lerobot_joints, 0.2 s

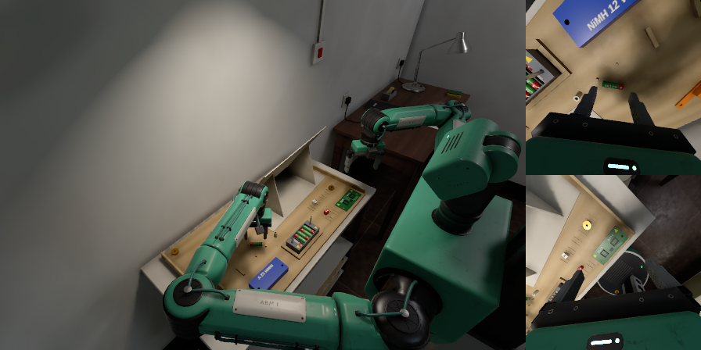R joints 125 79 -107 139 -72 97 -76, 355 -330 196, 1 0 -100, -69 -73 -1, 110. L joints 93 35 -95 109 91 -86 -157, 534 118 81, 0 0 -100, 77 64 0, 57. Torso joints 523. Camera 137 567 882, 47 -59 -65, -79 -62 -1
{"right_j1.pos": 125.4, "right_j2.pos": 78.8, "right_j3.pos": -106.5, "right_j4.pos": 139.1, "right_j5.pos": -72.2, "right_j6.pos": 96.5, "right_j7.pos": -76.4, "right_grip.pos": 100, "left_j1.pos": 92.7, "left_j2.pos": 35.5, "left_j3.pos": -95.3, "left_j4.pos": 109.1, "left_j5.pos": 90.7, "left_j6.pos": -85.8, "left_j7.pos": -157.1, "left_grip.pos": 52, "t1.pos": 523.4}

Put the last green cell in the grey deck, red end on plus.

{"right_j1.pos": 125.4, "right_j2.pos": 78.8, "right_j3.pos": -106.5, "right_j4.pos": 139.1, "right_j5.pos": -72.2, "right_j6.pos": 96.5, "right_j7.pos": -76.4, "right_grip.pos": 100, "left_j1.pos": 92.2, "left_j2.pos": 35.5, "left_j3.pos": -95.6, "left_j4.pos": 109.1, "left_j5.pos": 90.1, "left_j6.pos": -85.4, "left_j7.pos": -157.0, "left_grip.pos": 52, "t1.pos": 523.4}
